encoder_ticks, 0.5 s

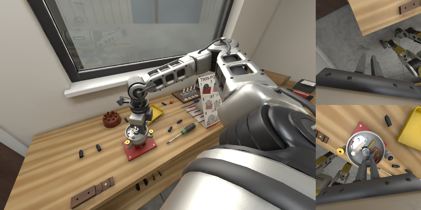R joints 109 58 -119 123 -88 74 27, 360 -228 130, -1 0 -100, 58 -82 0, 11. L joints 112 77 -109 128 -84 89 1, 332 300 186, -1 0 -100, -75 -66 1, 16. Torso joints 478. Base. Head -45 38. Camera 101 -61 504, 56 -56 -61, -71 -71 0
3288,2704,691,3451,1044,2889,2360,11,3325,2923,804,3501,1088,3060,2058,16,478,0,0,2048,1535,2480

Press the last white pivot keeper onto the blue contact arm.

3291,2704,694,3452,1042,2893,2362,26,3325,2923,804,3500,1088,3060,2057,16,479,0,0,2048,1535,2480
